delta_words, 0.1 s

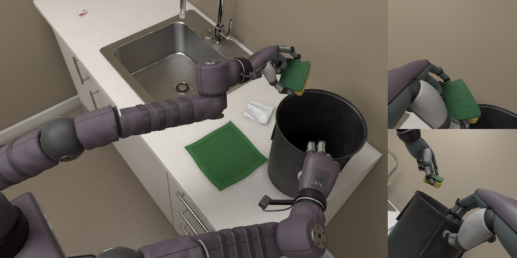R 291 747 467, 28 68 68, 27 -73 62, 11, tips 15 34 140, 24 60 140, 6 58 141, -8 32 70, -22 32 62. L 266 659 673, 81 58 -5, -34 41 -84, 45, tips 15 0 139, 15 -85 141, 7 -36 72, -9 -34 63, -22 -33 57. Camera 1000, 0 80 60, 100 0 0

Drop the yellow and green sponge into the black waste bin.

R right 0 close 3t500504500i500500500m500500500r500500499l500500499 L right 35 down 10 near 56 tipaway 3 cw 4 tipright 1 close 15t500496500i500505500m500501503r500501503l500501502
